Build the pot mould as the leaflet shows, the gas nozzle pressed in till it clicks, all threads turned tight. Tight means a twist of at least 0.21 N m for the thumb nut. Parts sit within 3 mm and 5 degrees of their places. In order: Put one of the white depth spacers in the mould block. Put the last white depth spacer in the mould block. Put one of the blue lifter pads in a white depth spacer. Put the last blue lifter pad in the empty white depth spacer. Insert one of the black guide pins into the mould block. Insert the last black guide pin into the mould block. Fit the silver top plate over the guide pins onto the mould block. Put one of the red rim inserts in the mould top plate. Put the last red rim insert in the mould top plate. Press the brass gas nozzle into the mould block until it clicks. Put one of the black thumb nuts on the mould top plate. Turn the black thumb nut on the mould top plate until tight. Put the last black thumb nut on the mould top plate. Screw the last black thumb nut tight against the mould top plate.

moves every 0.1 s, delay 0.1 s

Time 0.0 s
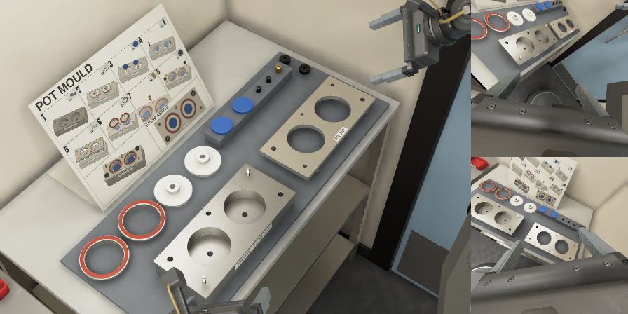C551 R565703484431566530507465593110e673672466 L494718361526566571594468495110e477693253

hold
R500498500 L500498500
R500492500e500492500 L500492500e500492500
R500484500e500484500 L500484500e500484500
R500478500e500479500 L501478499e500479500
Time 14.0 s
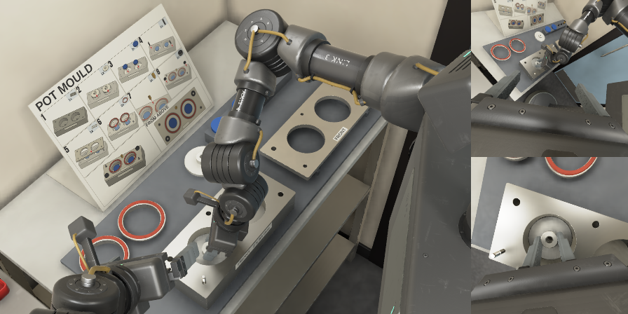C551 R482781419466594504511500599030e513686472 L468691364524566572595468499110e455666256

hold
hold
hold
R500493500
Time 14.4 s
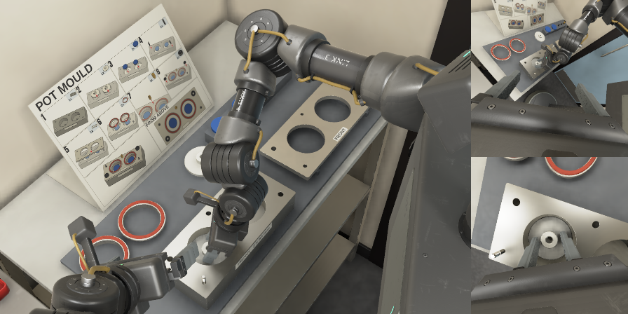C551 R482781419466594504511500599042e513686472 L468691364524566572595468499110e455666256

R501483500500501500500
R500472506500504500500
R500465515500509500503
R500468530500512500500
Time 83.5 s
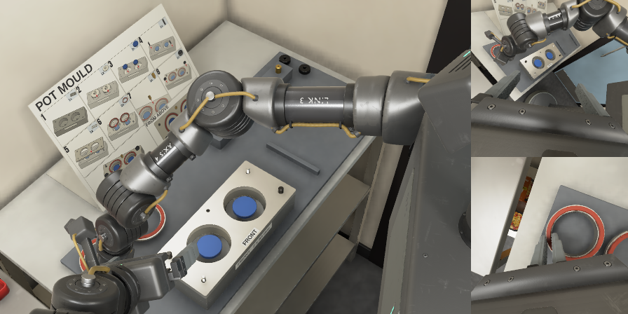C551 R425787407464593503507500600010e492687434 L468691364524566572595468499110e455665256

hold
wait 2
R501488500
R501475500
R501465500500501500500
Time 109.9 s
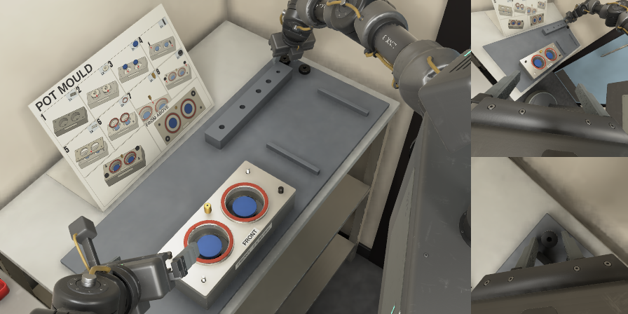C551 R531788573489593536596501528047e561691497 L468691364524566572595468499110e455666256

R500500500500500500460
R500500500500500500470
hold
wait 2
R500488500
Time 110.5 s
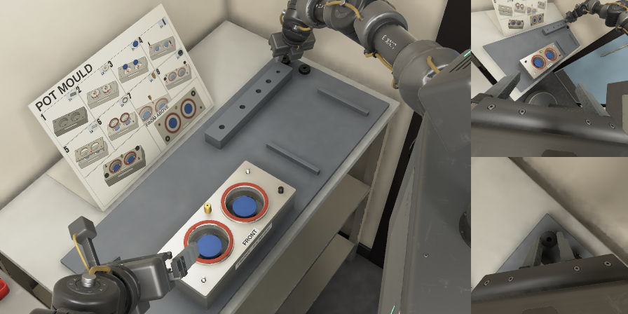C551 R531788573489593536596501528030e561691497 L468691364524566572595468499110e455666256

R500475500500499500500
R500465498500496500500e518465511
R499462495500491500500e524464509
R498462488500486500500e532469509
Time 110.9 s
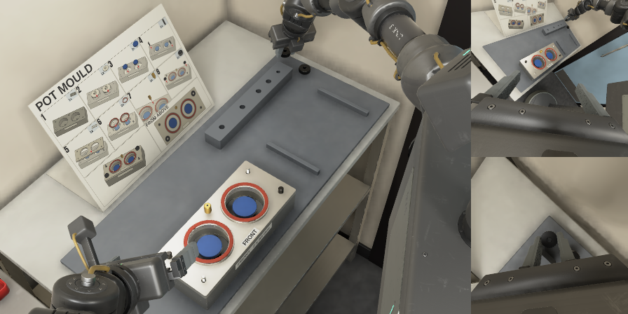C551 R531779573488593536595500531030e566682500 L468691365524566571595468499110e455666256

R495467481500483499500e534476505
R492474471500482499500e535483503
R489482461499481500500
R487491454499481500500
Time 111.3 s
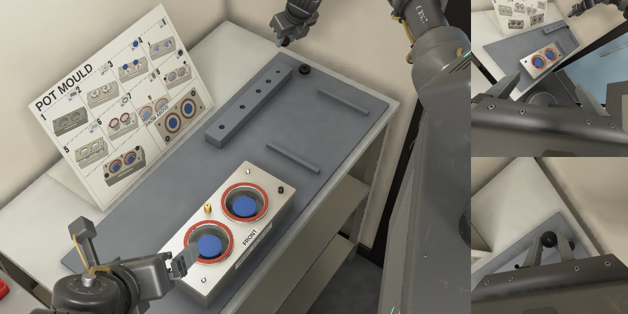C551 R529765565481593533585499552030e580671503 L468691364524566572595468498110e455666256

R486497448500481500500
R486500446500481500500
R486500445499481500500
R486501445499482500500
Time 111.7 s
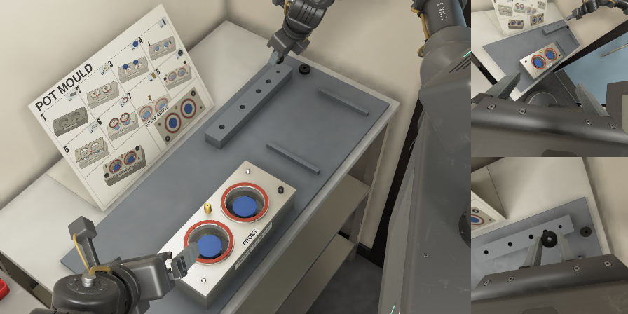C551 R523762543473593526567499574030e592669502 L468691364524566572595468498110e455666256

R487501445499482500500
R487501445499481500500
R487501445499481500500
R486500445499481500500
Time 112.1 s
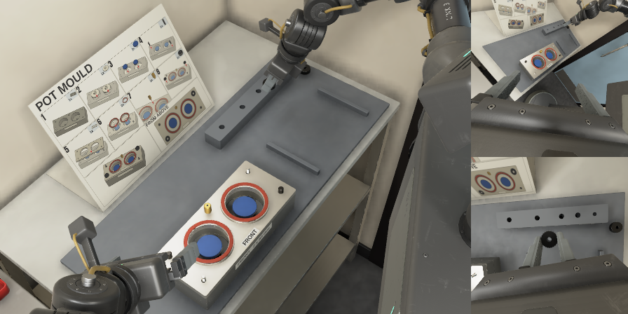C551 R517762520467593517545499589030e595670502 L468691364524566571595468499110e455666256

R487500445499481500500
R487501445500481500500
R487500445500482500500e480497502 Le500500499
R487500445499483500500e476496503
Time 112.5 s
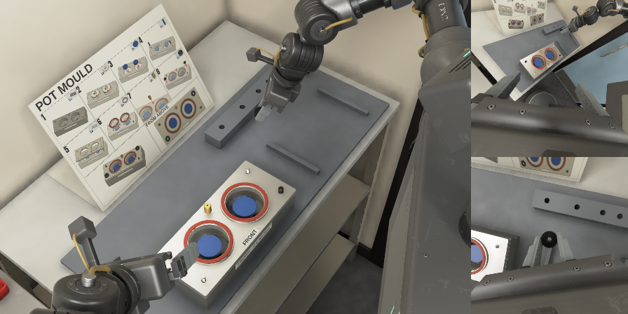C551 R511763497463593507518499598030e591670502 L468691364524566571595468499110e455666256

R487500445499483500500
R489503448500484500500
R490505452500484500500
R493506468499486500500
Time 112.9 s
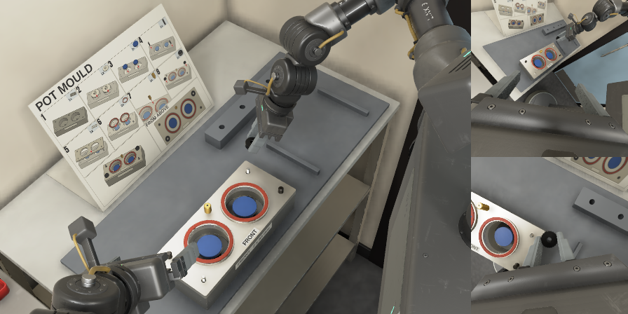C551 R505763473463593498493499600030e579669503 L468691364524566572595468499110e455666256

R496506483499489500500
R499504494500493500500
hold
hold
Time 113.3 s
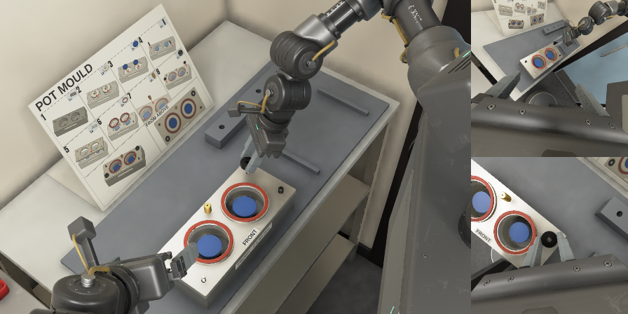C551 R503765464464593491476500597030e572671502 L468691364524566572595468499110e455666256

hold
R499500500
R500502501
R500505502
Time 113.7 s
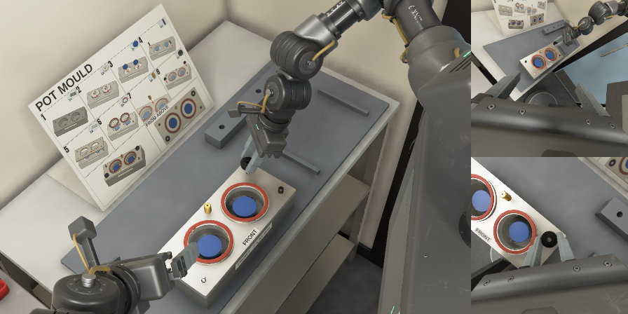C551 R503765464464593491476500597030e572671502 L468691364524566572595468499110e455666256

R500506502
R500506501
R501505500
R500500500
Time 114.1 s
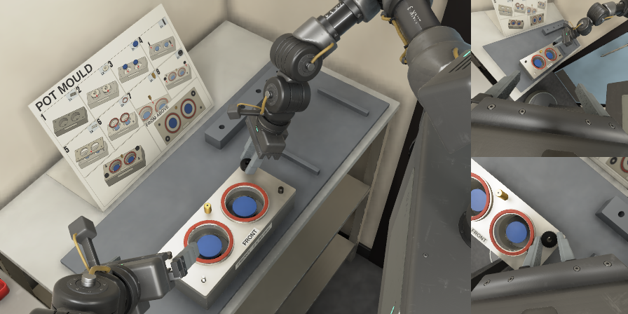C551 R503768465464593491476500597030e572672502 L468691364524566572595468499110e455666256

hold
hold
hold
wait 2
R500498499
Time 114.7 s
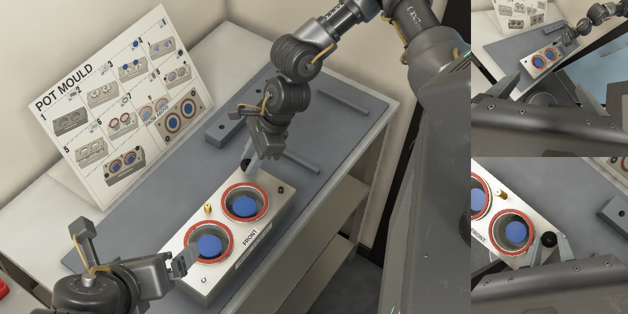C551 R503768465464593491476500597030e572672502 L468691364524566572595468499110e455666256

R500494499
R500491500
R501494500
R501498500
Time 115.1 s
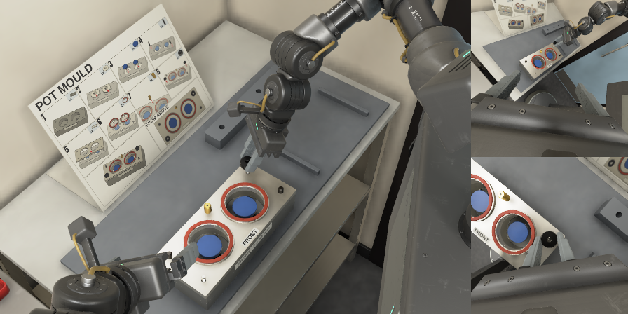C551 R503765465464593492476499597030e573671502 L468691364524566572595468499110e455666256

hold
hold
hold
R500502499
R500504499
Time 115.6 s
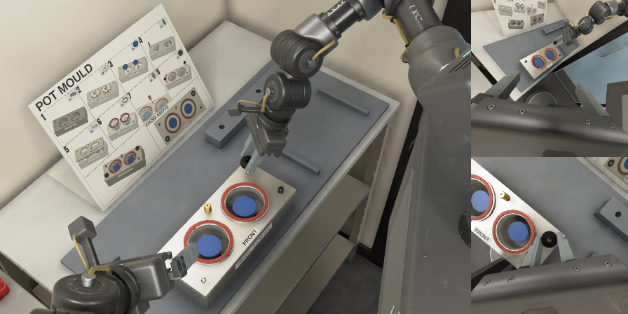C551 R503765465464593491476500597030e573671502 L468691364524566572595468499110e455666256

R500505500
R500506500
R500506500
R500506500
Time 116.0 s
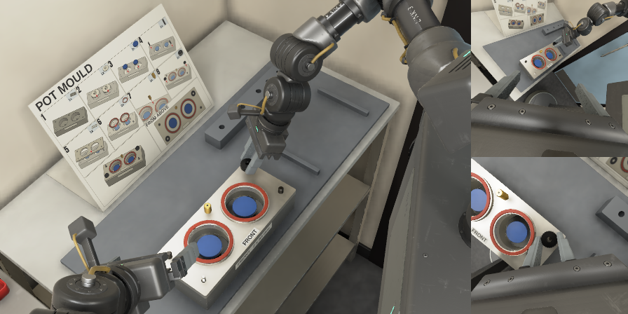C551 R503768464464593491476500597030e572672502 L468691364524566572595468499110e455666256

R500506500
R500505500
hold
R499502499
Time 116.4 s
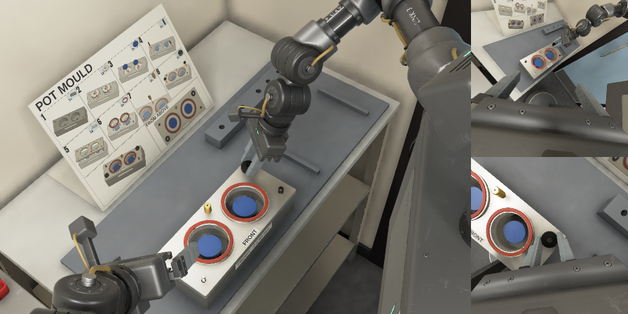C551 R503770465464593491476500597029e572673502 L468691364524566572595468499110e455666256

hold
hold
R500500500
hold
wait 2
